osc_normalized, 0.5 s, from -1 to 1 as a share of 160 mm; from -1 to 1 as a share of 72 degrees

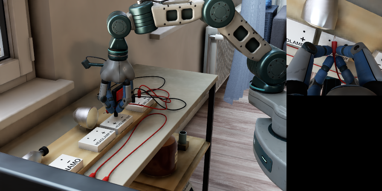R 600 -81 88, 5 -1 -100, -76 -65 -3, 14, tips 0 -19 157, 19 0 158, 0 14 155, -12 0 155. Base. Camera 517 1042 576, 0 -93 -37, -100 0 0

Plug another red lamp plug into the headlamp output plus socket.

[0.002, -0.005, 0.004, 0.000, 0.031, 0.016, 0.99, 0.000, 0.000, 0.000, 0.000, 0.000, 0.000, 0.000, 0.000, 0.000, 0.000, 0.000, 0.000, 0.000, 0.000, 0.000]
